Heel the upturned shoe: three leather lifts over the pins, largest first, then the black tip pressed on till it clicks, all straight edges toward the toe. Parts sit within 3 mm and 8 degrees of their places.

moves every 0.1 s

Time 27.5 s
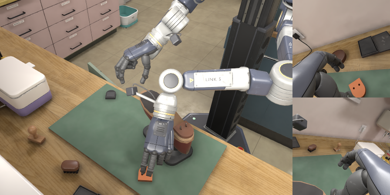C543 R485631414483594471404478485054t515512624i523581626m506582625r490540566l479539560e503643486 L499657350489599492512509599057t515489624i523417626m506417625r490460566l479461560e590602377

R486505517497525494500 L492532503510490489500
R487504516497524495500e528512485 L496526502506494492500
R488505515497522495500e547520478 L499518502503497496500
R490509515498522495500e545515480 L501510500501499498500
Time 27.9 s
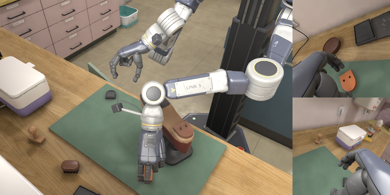C543 R479633421482594473403487521054t515512624i523581626m506582625r490540566l479539560e514647481 L498667351499600500504500600057t515489624i523417626m506417625r490460566l479461560e578606385

R488510517497525495500e538508481 L501506500
R485511519496528494500e534502481
R485514519496529494500e530497481
R485515519496529494500e524494482
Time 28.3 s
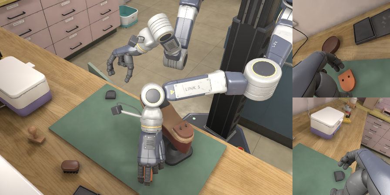C543 R472639429480595475420499560054t515512624i523581626m506582625r490540566l479539560e529649473 L498668351500600500504500600057t515489624i523417626m506417625r490460566l479461560e577607385

R486516518496529494500e518490482
R486516516496530494500e514486481
R487518515498530492500e510480478
R487520514500529490500e505474475
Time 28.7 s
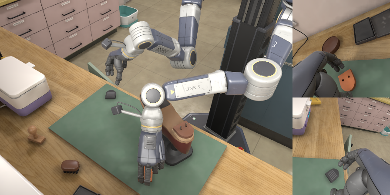C543 R466647436481596481456509589054t515512624i523581626m506582625r490540566l479539560e536643464 L498668351500600500504500600057t515489624i523417626m506417625r490460566l479461560e577607385

R487524513503528488500e499469475
R488528513507526486500e489464477 L501499501
R490532511509521487500e483467484
R492534508508516489500e478473491
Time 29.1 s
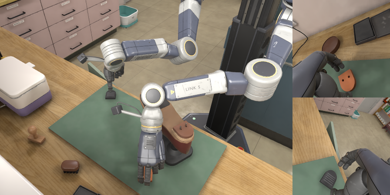C543 R461661441495600496492504600054t515512624i523581626m506582625r490540566l479539560e533629455 L498668351500600500504500600057t515489624i523417626m506417625r490460566l479461560e578607385

R495529505505510493500e482482496
R498519503502504497500e491490498
R500510502e497495498
hold
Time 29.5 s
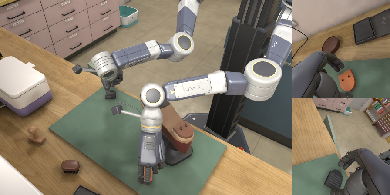C543 R460669442500600500499500600054t515512624i523581626m506582625r490540566l479539560e529624453 L498668351500600500504500600057t515489624i523417626m506417625r490460566l479461560e578607385

hold
hold
L501502501
L501505501500501500500
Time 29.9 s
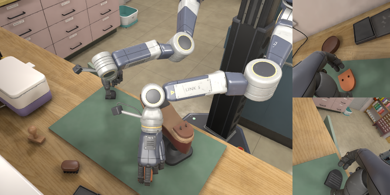C543 R460669442500600499499501600054t515512624i523581626m506582625r490540566l479539560e529624453 L498669351500600500504500600057t515489624i523417626m506417625r490460566l479461560e578607385

L501507501
L501507501
L500506501
L500505501
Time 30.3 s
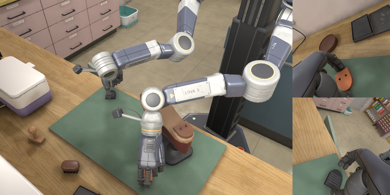C543 R460669442500600499499501600054t515512624i523581626m506582625r490540566l479539560e529624453 L498672351500600500505500600057t515489624i523417626m506417625r490460566l479461560e577609386

hold
hold
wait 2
Lt500495500i500508499m500505500
Li500510500
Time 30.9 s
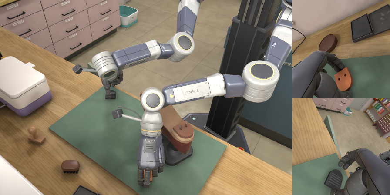C543 R460669442500600499499501600054t515512624i523581626m506582625r490540566l479539560e529624453 L498673351500600500505500600056t515488624i523418626m506418625r490460566l479461560e577609386

Lt500495500i500504500m500505500
Lt500496500i500504500m500505500
Lt500501500i500501500m500505500
Lt500497500i500503500m500501500r500500499
Lt501492499i500505499m500501499r500500497l500500498
Li500504499l500500497
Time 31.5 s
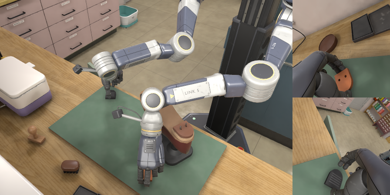C543 R460669442500600499499501600054t515512624i523581626m506582625r490540566l479539560e529624453 L498673351500600500505500600047t515485625i524424626m507423625r490460566l479461559e577609386

Lt500492499i500505499m500503499r500500497
Lr500500497l501500497
Lr500500497
Lr500500497l500499498
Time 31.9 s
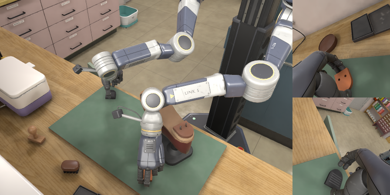C543 R460669442500600499499501600054t515512624i523581626m506582625r490540566l479539560e529624453 L498673351500600500505500600046t515484624i524424625m507423625r490460561l479461555e577609386

Lr500500497l500500498
hold
Lr500499498l500499498
L501497501
L502492501t500494500
L502484501499503501500r499499500
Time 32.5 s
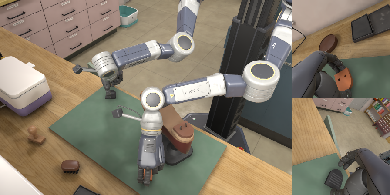C543 R460669442500600499499501600054t515512624i523581626m506582625r490540566l479539560e529624453 L498672351500600500505500600046t515485624i524425625m507423625r490459558l479459553e578609386

L502476502498507503500i499504500l500500501
L503472502496514505500t501494499m500502500
L504474502494521506500e532490479
L505478503493526506500r500500501e535492480
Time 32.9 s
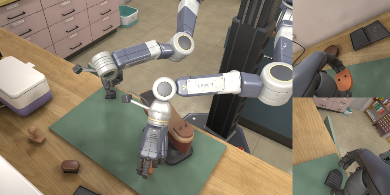C543 R460668442500600499499501600054t515512624i523581626m506582625r490540566l479539560e529624453 L498661351493600495525507596046t515485624i523425626m507423625r490459559l478459553e588605378

L505480504492529505500e536496483
L504481504491529505500e536496486
L504482504490528504500e534495489
L505482504489528503500e533492491
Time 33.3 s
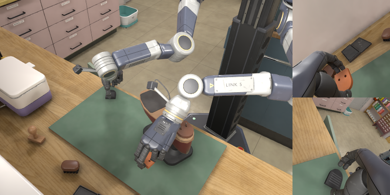C543 R460669442500600499499501600054t515512624i523581626m506582625r490540566l479539560e529624453 L500652352482597486563522574046t515485624i523425626m507423625r490459559l478459554e605602372

L506482504489528503500
L506482505490528501500
L506482505490529499500e521476496
Re498501501 L506483505491528497500e513469498
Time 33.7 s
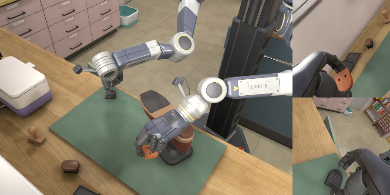C543 R460669442500600499499501600054t515512624i523581626m506582625r490540566l479539560e529624453 L502645354473594480588532536046t515485624i523425626m507423625r490459559l478459554e617595369

Re497500502 L505484505493524495500e506471500
L504485504494522494500
L505487504496522493500
L505486505497523492500
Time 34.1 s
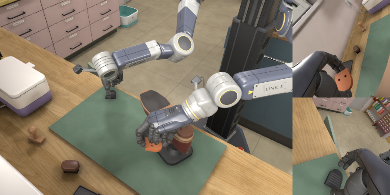C543 R460668442500600499499501600054t515512624i523581626m506582625r490540566l479539560e529624454 L504638355475595481597526500046t515485624i523425626m507423625r490459559l478459554e620588369

L506486506498525491500
L507485507499527489500
Re498499501 L508485508500529489500e474499503
L508485509500529489500
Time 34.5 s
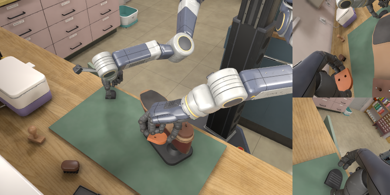C543 R460668442500600499499501600054t515512624i523581626m506582625r490540566l479539560e529624454 L507632357483598488592511461046t515485624i523425626m507423625r490459559l478459554e613591370

L509486509501529490500
L511487510502529490500
L514489511503527491500
L516493513503524492500
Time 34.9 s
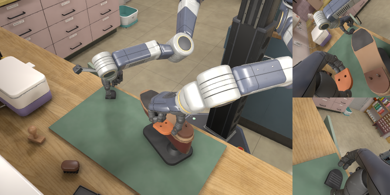C543 R460669442500600499499501600054t515512624i523581626m506582625r490540566l479539560e528624454 L512627361494600497568502426046t515485624i523425626m507423625r490459559l478459554e599588373

L517498513503517494500
L514503511502509496500e496498501
L510505507501504498500
hold
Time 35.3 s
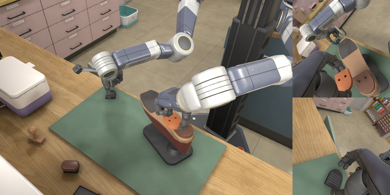C543 R460668442500600499499501600054t515512624i523581626m506582625r490540566l479539560e529624454 L518627366499600500553501415046t515485624i523425626m507423625r490459559l478459554e598587373

L501501502
L500500502
hold
R501500502 L503499502
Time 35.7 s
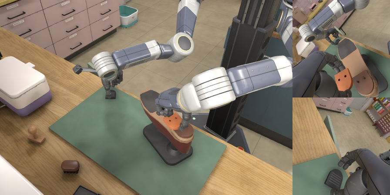C543 R460669442500600499499501600054t515512624i523581626m506582625r490540566l479539560e528624454 L518628366500600501553501415046t515485624i523425626m507423625r490459559l478459554e598588373

R501503503501500500500 L508500503
R501506504 L513502504499498500500
R500507503 L517504505499497500500
R500507502 L517505504500497500500
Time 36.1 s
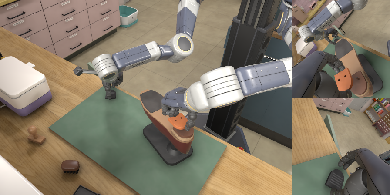C543 R460671443500600500499500600054t515512624i523581626m506582625r490540566l479539560e528625454 L523629367500600499556500417046t515485624i523425626m507423625r490459559l478459554e605589371

R501506501 L512505503
R500504501 L506505503
R500502502 L502506502
R500500502 L500505502
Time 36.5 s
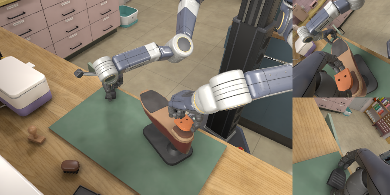C543 R460673443500600500499500600055t515512624i523581626m506582625r490540566l479539560e528626455 L526632368500600500557500418046t515485624i523425626m507423625r490459559l478459554e609591370

Re499496498 L500504501
L500504501
Ri501501499 L500504501
Rt501500500 L500503502
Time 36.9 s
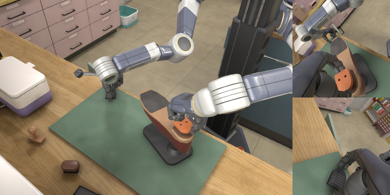C543 R460673443500600500499500600055t515512624i524581625m506582625r490540566l479539560e529625454 L526634367500600500557500418046t515485624i523425626m507423625r490459559l478459554e609592370

Ri500501500
hold
hold
Rt501505500i500493500m500493500 L501502501t501493499
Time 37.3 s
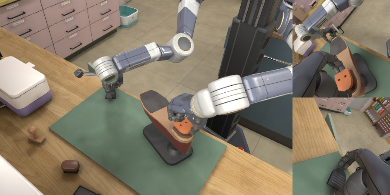C543 R460673443500600500499500600055t515512624i524582625m506582625r490540566l479539560e529625454 L526634368500600500557500418046t515485624i523425626m507423625r490459559l478459554e609593370

Rt500505500i500490500m500490500 L501504501t501492499m499503499r500499499
Ri500495500m500495500 L500504502i500505499l501500499
Rt500505500i500495500m500496500 L500503502t501494500i500504500l500500499
Rt500502500i500499500m501500500 Lt500498500i500501500m500501500r500501500l500499500
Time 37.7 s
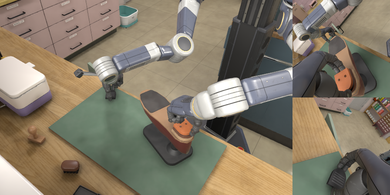C543 R460673443500600500499500600046t515514624i524575625m506575625r490540566l479539560e529625454 L526636368500600500557500418046t515485624i524425626m506424625r490458559l478459553e609594370

Rt501506499i500497499m500497499r500500498l500500498 Lt500501500i500499500m501499500r500501501l500500501
Rt501507499m500497499r500500497 Lt500502500i500497500m501497501
Rt501508499i500496499m500496499l501500497 Lt500503500i500496500m501496500
Rr500500497 L500499501t500504500i500496500m500495500
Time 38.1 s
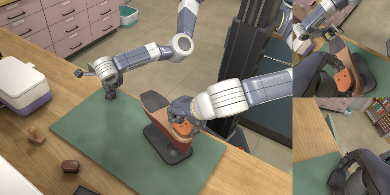C543 R460673443500600500499500600044t515515624i524574625m506574625r490540564l479539558e529625454 L526636368500600500557500418050t515487624i524422626m507421625r490459560l478459554e610594370

Rr500500497l501501498 Lt500502500i500495500r500500502l500501501
Ri499497500l500500498 L500498501t500502500i500495500m500497500l500500502
R501495502t500507500r500500497l500500498 L501494500t500509500i500489500m500490500l500500503e499494500
R501489501t500506500i499498500r499501498l500500498 L503489496499499500500r500500502
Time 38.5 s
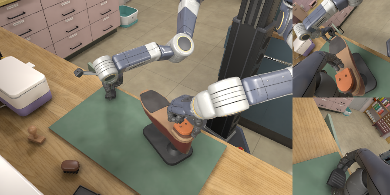C543 R460672443500600500499500600043t515515624i524573625m506574625r491540560l479540555e529625454 L526635367500600500557500418066t515493624i524413626m507413625r490459561l478460556e609593370

R503478498498497502500 L507486488498494502500r500500502
R506469495496493505500l500501499e522491489 L510484481496488505500r500500502l500500502
R510464491493486509500m500498500r500501499e540490487 L512485479495482508500r500500502
R514465489491478512500r500501500e549501494 L512488479494477510500r500500502
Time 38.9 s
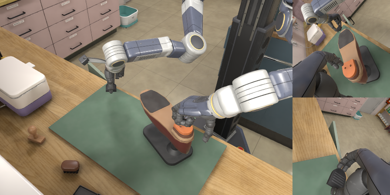C543 R463658439491599491482507598043t515515625i523574625m506574625r490541559l478541553e539622450 L530629358492599493573501432075t515498624i524409626m507409625r490459564l478460558e619591369

R514471489493474513500e546512503 L512489479494474511500l501501501
R512477489496473513500e539517509 L511490479495473511500r500501501e540498504
R510480487498471512500 L509492478497473509500r500501501e533495505
R510482486500471510500 L509492476499472507500l501501501
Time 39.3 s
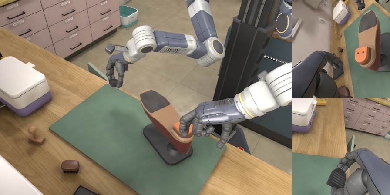C543 R468648432479595478441506580043t515516625i523574625m506574625r490541559l478541553e558629454 L535625347483597481594510468075t515498624i524409626m507409625r490460566l479461559e637589371

R512484485502471508500e517519515 L510492476499472508500
R513484484504470507500 L510493476499473508500
R513485484505470507500 L510495477500477508500
R513486484505470507500t501505499i500498500l500500501 L510496479500482507500
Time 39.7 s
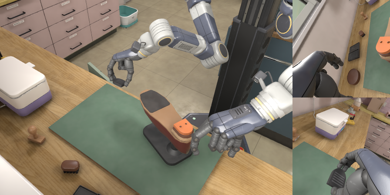C543 R474641425480595475411493545043t515516625i523574625m506574625r490541559l478541553e565636460 L540622335480594474598522505075t515498624i524409626m507409625r490460566l479461560e647586374

R513487483505470507500 L508497483500489504500
R513488482505470507500 L505498489
R514489482505470507500 L502499495499499500500e500500500
R514489483505470507500 Le499497500
